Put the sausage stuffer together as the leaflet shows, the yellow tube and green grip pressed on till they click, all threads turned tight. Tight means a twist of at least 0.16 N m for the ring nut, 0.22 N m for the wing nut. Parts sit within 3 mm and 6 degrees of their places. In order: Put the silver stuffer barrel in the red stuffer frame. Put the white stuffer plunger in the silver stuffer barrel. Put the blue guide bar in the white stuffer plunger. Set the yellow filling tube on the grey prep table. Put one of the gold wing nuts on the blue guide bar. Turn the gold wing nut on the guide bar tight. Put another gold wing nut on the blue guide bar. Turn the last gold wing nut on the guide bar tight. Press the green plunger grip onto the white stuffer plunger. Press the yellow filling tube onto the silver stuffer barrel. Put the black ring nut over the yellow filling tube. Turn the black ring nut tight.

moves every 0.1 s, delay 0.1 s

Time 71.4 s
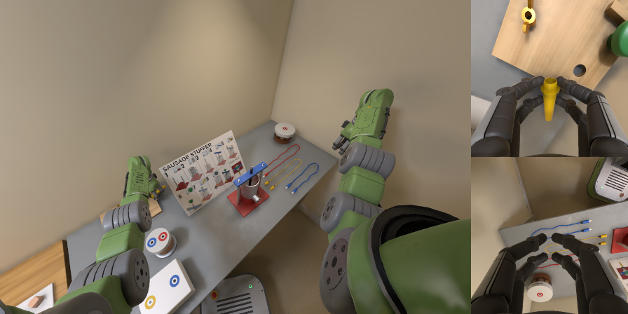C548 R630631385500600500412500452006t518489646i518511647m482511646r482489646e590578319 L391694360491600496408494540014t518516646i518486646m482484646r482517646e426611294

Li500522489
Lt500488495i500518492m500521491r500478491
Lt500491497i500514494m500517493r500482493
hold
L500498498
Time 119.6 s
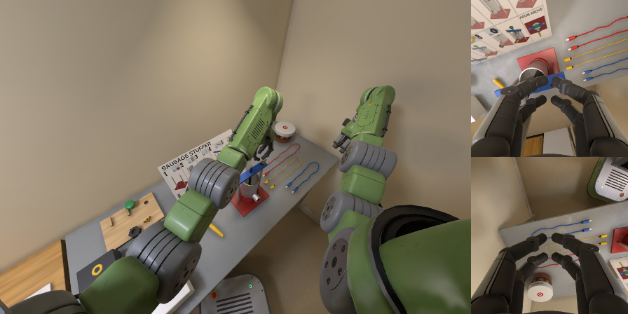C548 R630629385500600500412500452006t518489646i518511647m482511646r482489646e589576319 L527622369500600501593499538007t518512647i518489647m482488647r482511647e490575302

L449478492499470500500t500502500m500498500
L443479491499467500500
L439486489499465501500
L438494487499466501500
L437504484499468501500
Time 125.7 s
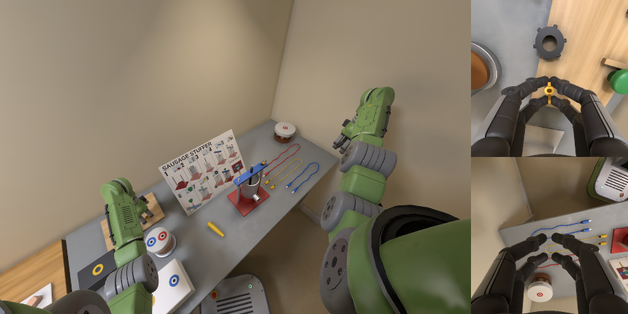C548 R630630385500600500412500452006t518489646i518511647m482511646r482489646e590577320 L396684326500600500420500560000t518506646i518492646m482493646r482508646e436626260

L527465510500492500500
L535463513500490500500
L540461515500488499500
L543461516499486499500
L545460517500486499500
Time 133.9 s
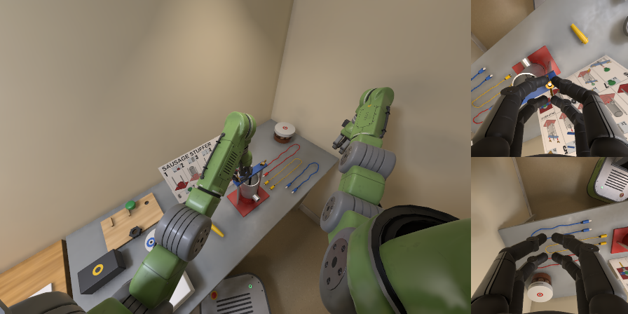C548 R630630385500600500412500452006t518489646i518511647m482511646r482489646e589577319 L506631347500600500402500480004t518510646i518490647m482490646r482510646e473591281

L499499498500442500500e501500502
L499500498500442500500e500501502
L499501499500442500500e500502502
L499508499501442500500
L499516498501445500500
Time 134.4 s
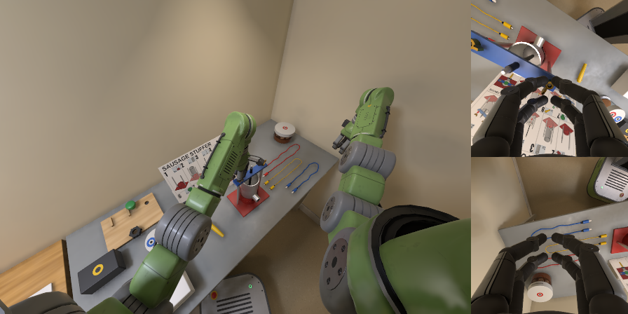C548 R630630385500600500412500452006t518489646i518511647m482511646r482489646e589577319 L506631347500600500470500405004t518510646i518490647m482490646r482510646e473590281

L499513498500465500500
hold
hold
hold
L498499498501524499500
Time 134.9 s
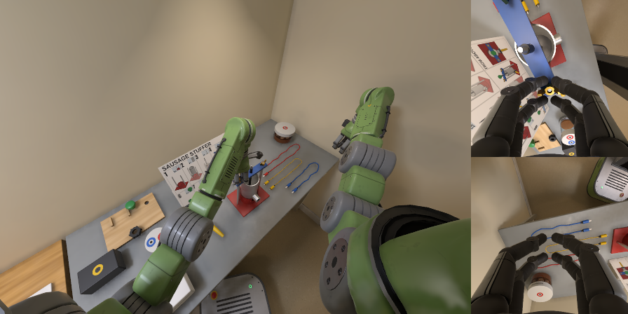C548 R630630385500600500412500452006t518489646i518511647m482511646r482489646e589577319 L506635347500600500522500402004t518510646i518490647m482490646r482510646e474597281

L498499499501549499500
L498499499500560500500
L499499499500560500500
L499499499500560500500
L498499499501560500500
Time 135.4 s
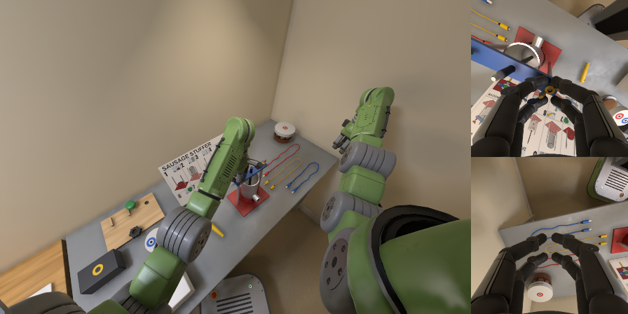C548 R630630385500600500412500452006t518489646i518511647m482511646r482489646e589577319 L506635348500600500446500416004t519510646i518490647m482491646r482510646e473593280

L498499498501560500500m500499501
L499499498500560500500
Re501498501 L499499499500561500500e501497502
L499499499500561500500t499501501e501501502
Re501497501 L499500499500560500500e501503503
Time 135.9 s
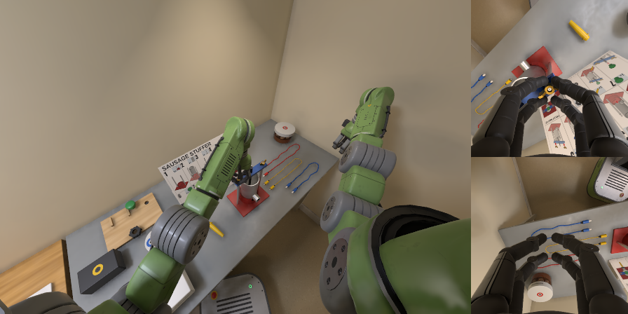C548 R630630385500600500412500452006t518489646i518511647m482511646r482489646e589577320 L506635348500600500401500511004t519510646i518490647m482490647r482510646e472589279

Re501502502 L499499499500560500500
L499500499501560500500
L499500499501560500500
L499500498500560500500
L499497498500553500500t500501500m500501499
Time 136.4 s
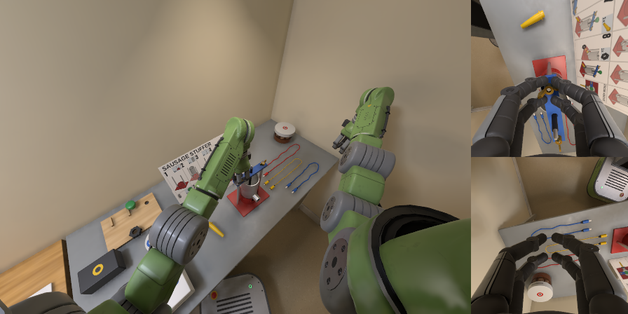C548 R630630385500600500412500452006t518489646i518511647m482511646r482489646e589578320 L506636348500600500465500594004t518510647i518490647m482490647r482510646e472587279

L499490499500511500500
L499483498500467500500
L499486498500444500500
L499494498500440500500
L499499498500440500500
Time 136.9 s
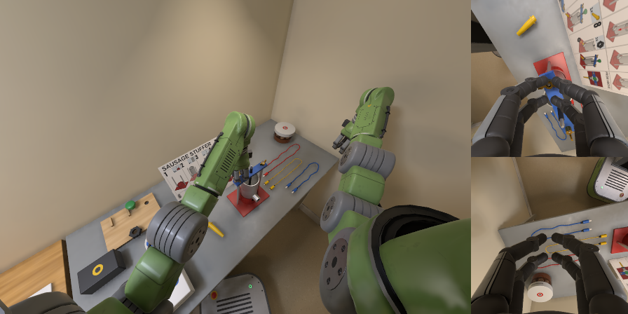C548 R630630385500600500412500452006t518489646i518511647m482511646r482489646e589578319 L506631348500600500462500593005t518511647i518490647m482491646r482510646e472585279

L499500499500440500500
L499500499500440500500e502508504
L499499499500440500500e501502502
L499499498500440500500e501500501
L499499498500440500500e501500501
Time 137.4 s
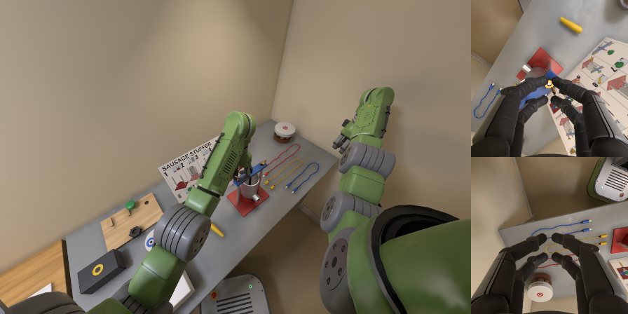C548 R630630385500600500412500452006t518489646i518511647m482511646r482489646e589578319 L506630348500600500400500508005t518511647i518490647m482491646r482510646e473590280

L499500498500440499500e501500501
L499500498500440499500
L498499498500440500500e502503504
L498500499500440500500e501499503
L499509499500440500500e500505500
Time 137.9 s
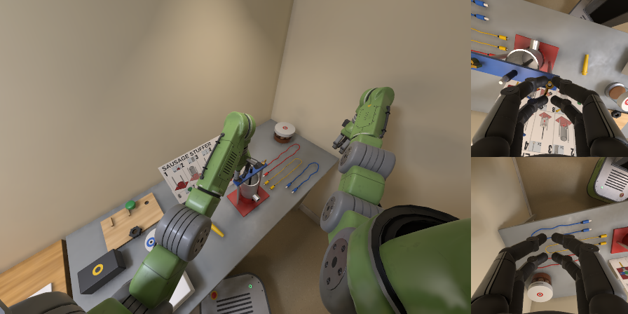C548 R630630385500600500412500452006t518489646i518511647m482511646r482489646e589578320 L506631348500600500448500414005t518511647i518490647m482491646r482510646e473591281

L499517498500443500500
L499512498500464500500
L499503499
L499500498500498499500
hold
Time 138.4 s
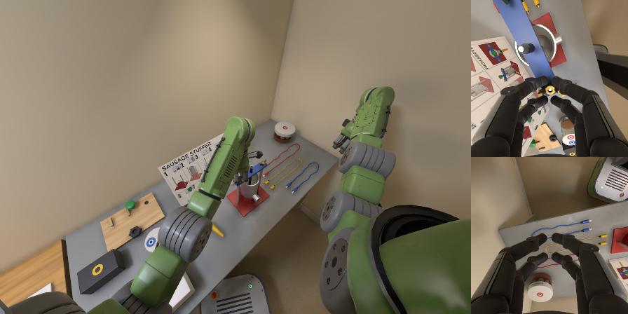C548 R630630385500600500412500452006t518489646i518511647m482511646r482489646e589577319 L506635348500600500521500402005t518511647i518490647m482491646r482510646e473595281

hold
hold
hold
L499499499501525501500
L499499498501549501500
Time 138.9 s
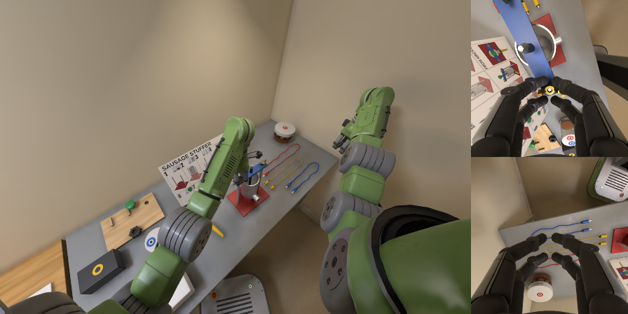C548 R630630385500600500412500452006t518489646i518511647m482511646r482489646e589577320 L506635348500600500518500402005t518511647i518490647m482491646r482510646e473595281

L499500498500559500500
L499500498500560500500
L499499498500560500500
L499499498500560500500t501500500m500499501
L498500499500560500500e500494500
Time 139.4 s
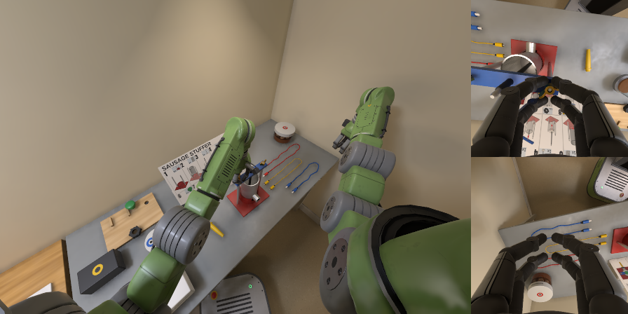C548 R630630385500600500412500452006t518489646i518511647m482511646r482489646e589577320 L506635347500600500422500438004t518510647i518490647m482491646r482510646e473591279

L498500499500561500500e501499501
Re501498501 L499499498500560500500e501503503
L499499498500560500500
L499500499500560500500t499501501
L499499499500561500500
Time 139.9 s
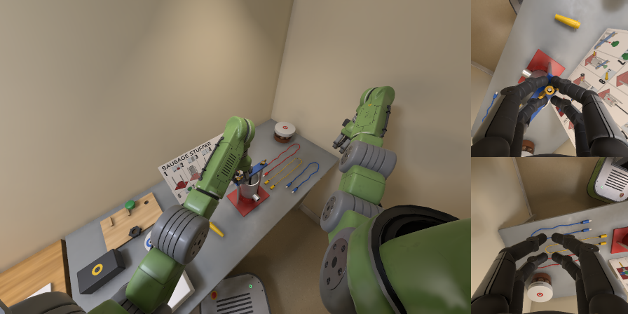C548 R630630385500600500412500452006t518489646i518511647m482511646r482489646e589577319 L506635347500600500409500542003t519509646i518490647m482490647r482510646e472589279

L499499498500561500500t499502501
L499500498501560500500
L499500499501560500500
L499498499500552500500t500501500m500500499
L499490499500511500500
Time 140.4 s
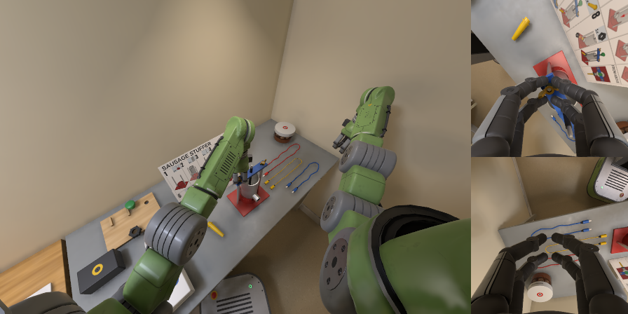C548 R630630385500600500412500452006t518489646i518511647m482511646r482489646e589577320 L506635348500600500496500600004t518510647i518490647m482490647r482510646e472584278

L499483499500467500500
L499486498500444500500
L499494498500440500500
L499499498500440500500t500499499
L499500498500440500500
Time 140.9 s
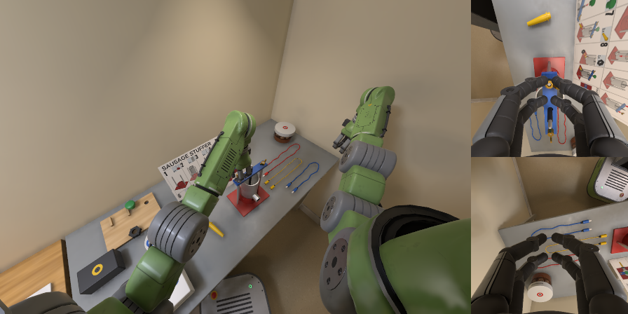C548 R630630385500600500412500452006t518489646i518511647m482511646r482489646e589577319 L506630347500600500434500575005t518511647i518490647m482490646r482510646e473585279

L499500498500440500500
L499499499500440500500e502505503
L499499499500440500500e501500501
L499499498500440500500e500499501
L499500498500440499500e500500501
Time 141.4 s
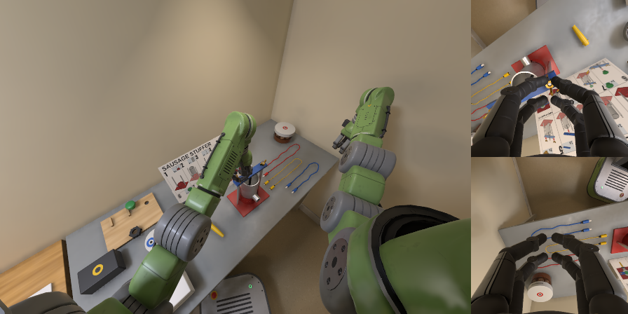C548 R630630385500600500412500452006t518489646i518511647m482511646r482489646e589577319 L506631347500600500403500475004t518510646i518490647m482490646r482510646e473590280

L499499499501440499500e500499501
L498500498500440500500
L499501498500440500500e501504504
L499508499500440500500
L499516498500443500500
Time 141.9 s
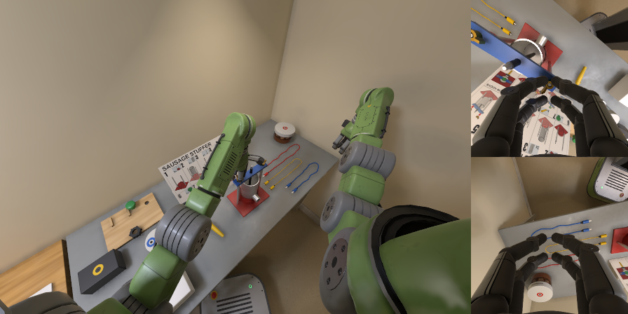C548 R630631385500600500412500452006t518489646i518511647m482511646r482489646e589578319 L506632348500600500479500402004t518510646i518490647m482490646r482510646e473591281

L498513498500464500500e501516503
L499504498501487500500e500505502
Le500500502
hold
L499499499500504499500
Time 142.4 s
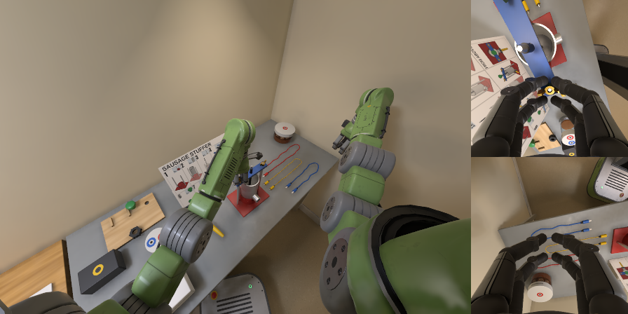C548 R630631385500600500412500452006t518489646i518511647m482511646r482489646e589578319 L506636347500600500522500402004t518510646i518490647m482490646r482510646e473597281

L499500499500525499500
L499499499500547500500
L499499498500558500500
L499499498500560500500t500500501m500500501
L499499498500560500500
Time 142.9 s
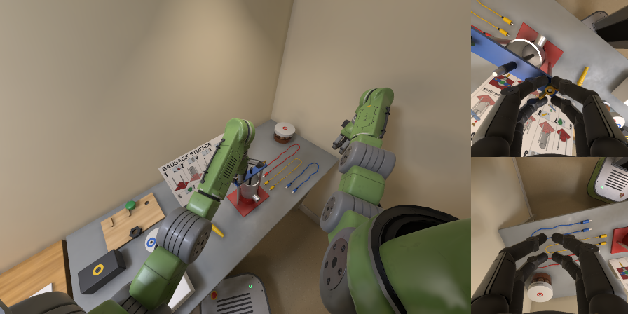C548 R630631385500600500412500452006t518489646i518511647m482511646r482489646e589578319 L506636347500600500456500410003t518509646i518490647m482490646r482510646e473595280

L499499498500560500500t500501501
L499500498500560500500
L498500499501560500500e500496501
L499500499501561500500e501500502
L499500498500560500500e501501502
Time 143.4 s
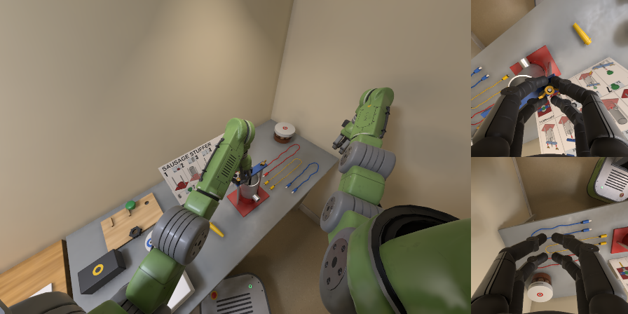C548 R630630385500600500412500452006t518489646i518511647m482511646r482489646e589577319 L506636348500600500400500500003t519509647i518490647m482490647r482510646e472590279

L499499498500560500500e501500502
L498499499500560500500t500501500e501500503
L498500499500560500500m500501499e501500502
L499500499500561500500e501500501
L499499499500561500500e501500501
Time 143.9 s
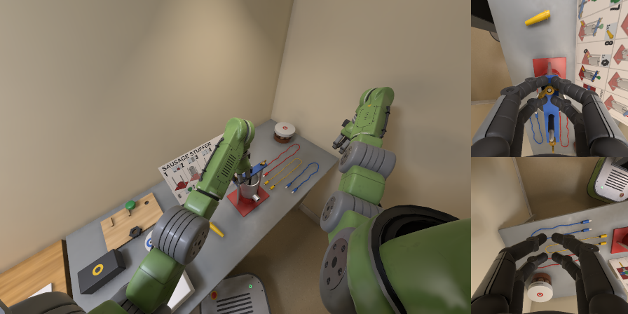C548 R630630385500600500412500452006t518489646i518511647m482511646r482489646e589577319 L506636347500600500455500589003t519509646i518490647m482490647r482510646e472590279

L499498499500552500500t499502500e501500501
L499490499500511500500
L499482499500467500500
L499486498500445500500
L499495498500440500500t501499500m500500501e502504503
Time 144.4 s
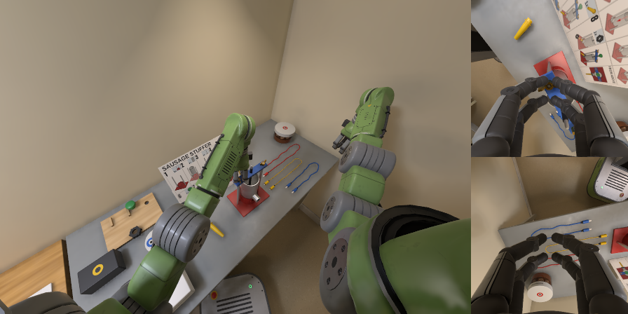C548 R630630385500600500412500452006t518489646i518511647m482511646r482489646e589577319 L506631348500600500473500596005t518511646i518490647m482491646r482510646e473589280

L499499498500440500500e501502502
L499499498500440500500e501500502
L499499498500440500500e501499502
L499499499500440500500e501499502
L499500499500440500500e501500502
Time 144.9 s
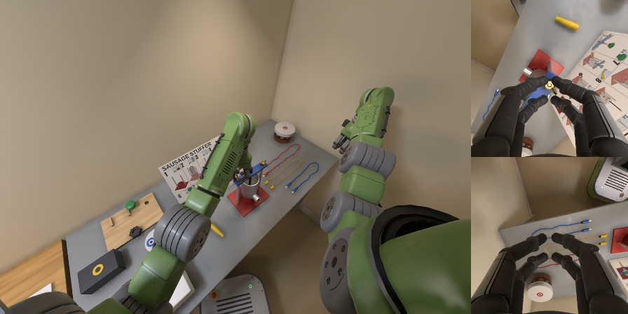C548 R630630385500600500412500452006t518489646i518511647m482511646r482489646e589577319 L506631347500600500402500519004t519510646i518490647m482490647r482510646e473590280

L499500498500439500500e501500502
L499499498500439500500e501500502
L499499498500440500500e501500501
L499499499500440500500e501500501
L499500499500440500500
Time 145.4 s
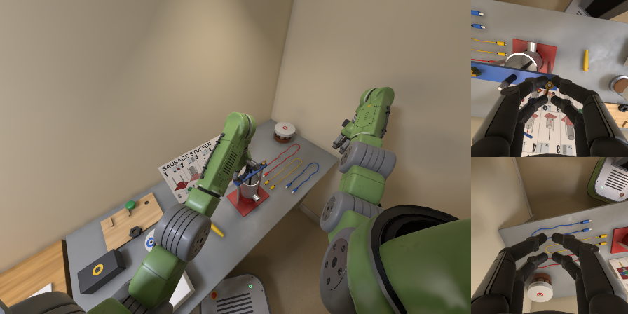C548 R630630385500600500412500452006t518489646i518511647m482511646r482489646e589577319 L506631347500600500439500421004t519510646i518490647m482490647r482510646e473590280

L498509499500440500500
Re501498501 L499516498501444499500e501522502
L499513498501464500500
L499504498500486500500
hold
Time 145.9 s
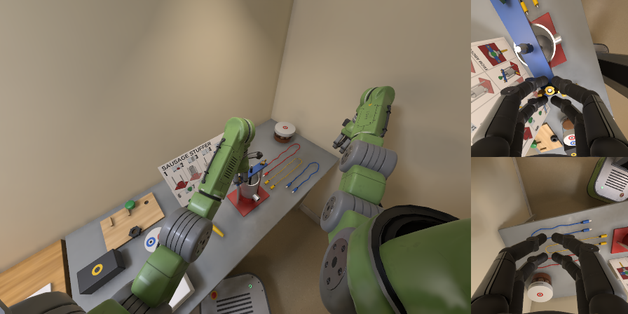C548 R630629385500600500412500452006t518489646i518511647m482511646r482489646e589576319 L506635347500600500521500402004t519510646i518490647m482490647r482510646e473596281

hold
L499499498500525500500
L499499498500550500500
L499499498500560500500
L499499498500560500500
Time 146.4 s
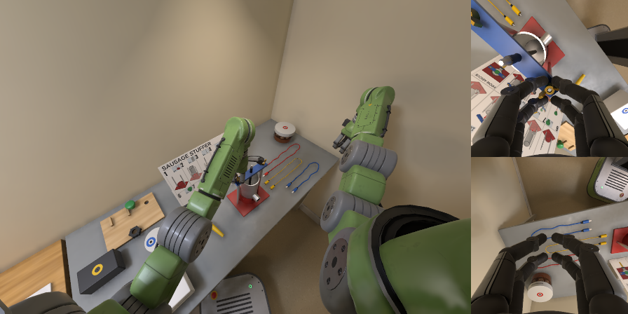C548 R630630385500600500412500452006t518489646i518511647m482511646r482489646e589576319 L506635347500600500476500403004t519510646i518490647m482491647r482510646e473595281

Re501500501 L499499498500560500500m500499499e499486498
L499499498500561499500t499500500
L499499499500560499500e500495501
L499500498500560500500
L499500499501560500500e501499501
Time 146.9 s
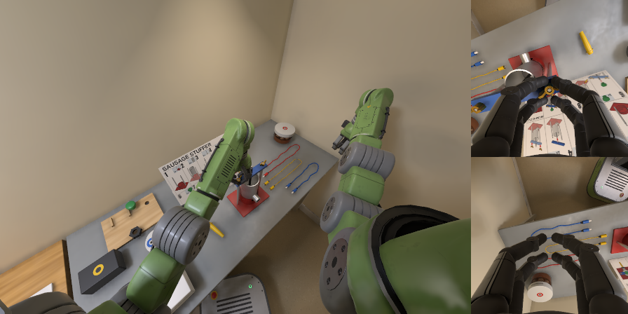C548 R630631385500600500412500452006t518489646i518511647m482511646r482489646e589578320 L506636347500600500403500478004t518510646i518490647m482490646r482510646e472590279

L499500499501560500500e501501501
L499499498500561500500t500500501m500499501e501500501
L499499498500560500500e501499502
L499500499500560500500e501501502
L499500499500560500500e501501502
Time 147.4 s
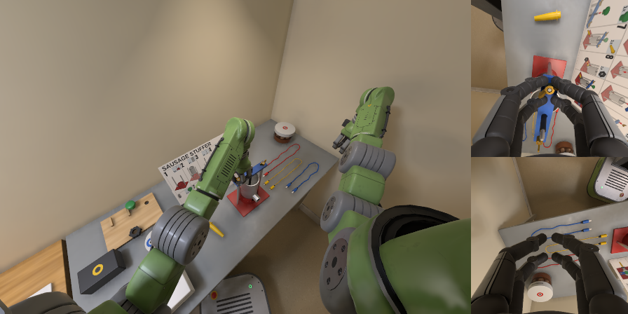C548 R630630385500600500412500452006t518489646i518511647m482511646r482489646e589577319 L506636347500600500436500577004t518510647i518490647m482490647r482510646e472589279

L499499498500561500500t500501500e501499501
L499498498501553500500e501500501
L499490499501511500500
L499482499500467500500m500501500
L499485498500444500500
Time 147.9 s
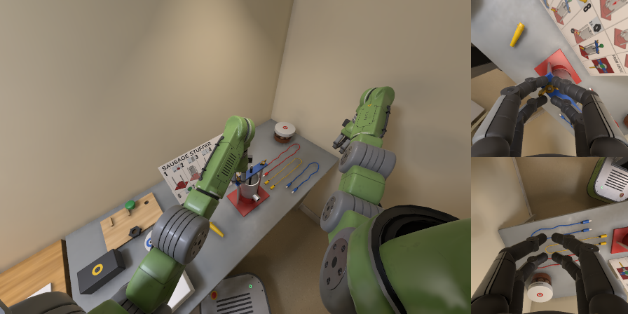C548 R630630385500600500412500452006t518489646i518511647m482511646r482489646e589577319 L506633347500600500494500600004t518510647i518490647m482489647r482510646e472589279

L499495498500440500500e502503504
L499500498500440500500e502501502
L499500498500440500500e501500502
L499500498500439500500e501501502
L499499499500440499500e501500502
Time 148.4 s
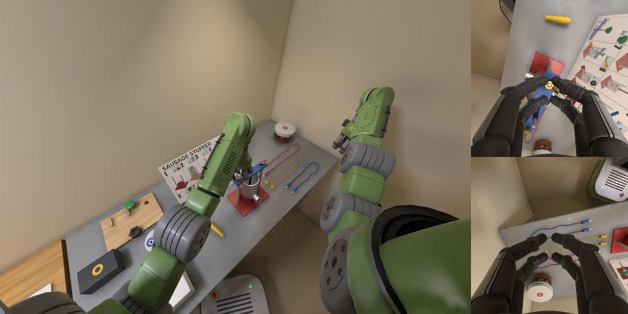C548 R630630385500600500412500452006t518489646i518511647m482511646r482489646e589577320 L506631347500600501408500540004t518510647i518490647m482490647r482510646e473590280

L499499499500440499500e501499502
L499500498500440500500e501499502
L499500498500440500500e501500502
L499499498500440500500
L499499499500440499500e501502504
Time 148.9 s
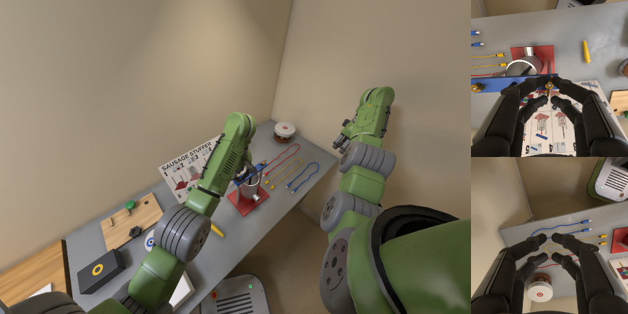C548 R630630385500600500412500452006t518489646i518511647m482511646r482489646e589577319 L506631347500600500423500436004t518510647i518490647m482490647r482510646e473590280

L499500499500439499500e500500503
L498509498500439500500
L498517498500444500500e501519502
L499512498500465500500
L499504499500487500500
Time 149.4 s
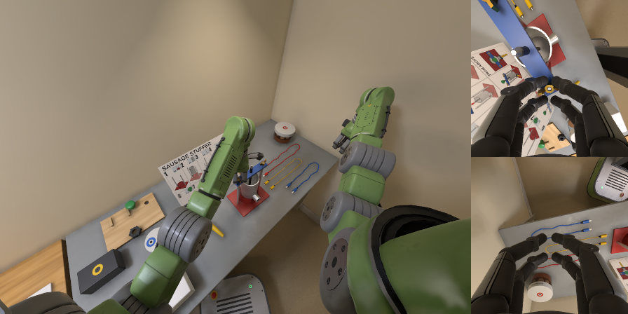C548 R630630385500600500412500452006t518489646i518511647m482511646r482489646e589577320 L506635347500600500516500401004t518510647i518490647m482490647r482510646e473594281

hold
L499499498501500500500
hold
hold
L499500499500524500500
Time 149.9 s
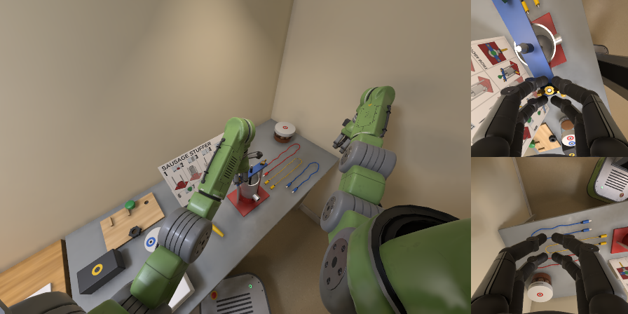C548 R630629385500600500412500452006t518489646i518511647m482511646r482489646e589577319 L506635347500600500522500402004t518510647i518490647m482490647r482510646e473596281

L499500499500547500500
L499500498500557500500
L499500498500558500500
Re501500501 L499499498500558500500m500499500e499486499
L499499498500558500500
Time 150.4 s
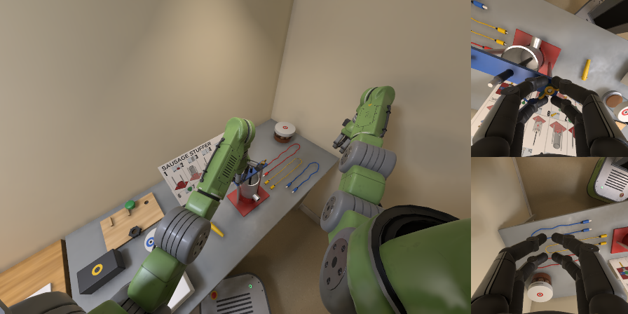C548 R630630385500600500412500452006t518489646i518511647m482511646r482489646e589577319 L506636347500600500440500420004t518510647i518490647m482491647r482510646e473592280

L499500498500558500500e500496501
L499500498500558500500t500500499
Re501498502 L499500498500558500500e501501503
Re501496501 L499499498500558500500e501503503
L499499498500558500500
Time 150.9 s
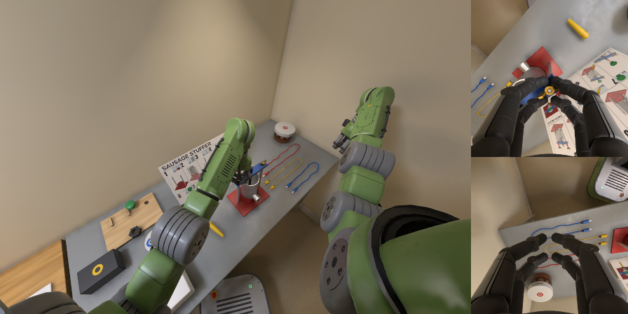C548 R630630385500600500412500452006t518489646i518511647m482511646r482489646e589577319 L506636347500600500401500514004t518510646i518490647m482490647r482510646e472589279

L499499499500558500500
L499499498500558500500t500500501
L499499498500558500500
L499499499500558500500
L499499499501558500500
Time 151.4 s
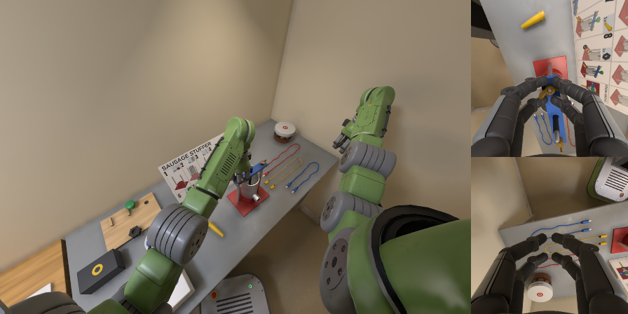C548 R630630385500600500412500452006t518489646i518511647m482511646r482489646e589577320 L506635347500600500465500594004t519510647i518490647m482490647r482510646e472586279

L499499498501558500500
L499499498500556500500
L499499498500547500500
L499499498500537500500
L499499499500532500500
